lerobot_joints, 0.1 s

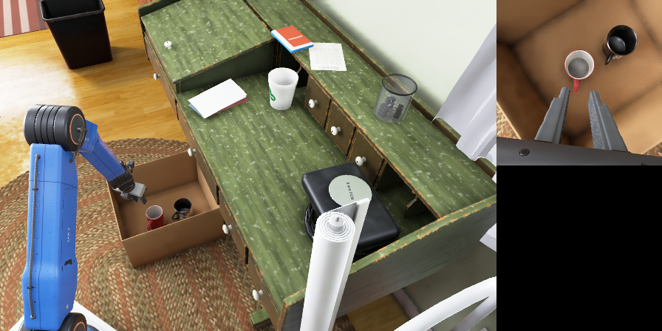R joints -27 40 120 -37 6 50, 887 232 311, 27 7 -96, 24 -97 -1, 29. Camera 236 -695 1732, 57 33 -75, 52 -86 2
{"j1.pos": -27.4, "j2.pos": 39.8, "j3.pos": 120.0, "j4.pos": -37.2, "j5.pos": 5.6, "j6.pos": 50.1, "grip.pos": 22}

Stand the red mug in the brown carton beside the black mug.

{"done": true}
